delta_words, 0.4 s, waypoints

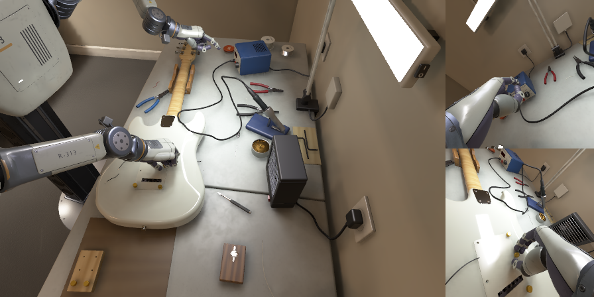R -179 635 430, 0 100 0, 80 0 61, 17, tips 15 30 124, 23 63 126, 6 63 126, -10 40 66, -21 39 59. L -79 579 938, 36 93 9, -90 37 -22, 0, tips 33 -78 94, 29 -110 121, 5 -40 64, -10 -37 59, -22 -37 54. Base. Camera 716, 0 79 61, 100 0 0

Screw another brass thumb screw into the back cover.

R right 2 up 1 near 1 ccw 15 close 1t500500500i500499500m500500500r500500500l500500500 L right 1 cw 1t500500500i500500500m500500500r500500500l500500500 B500500500
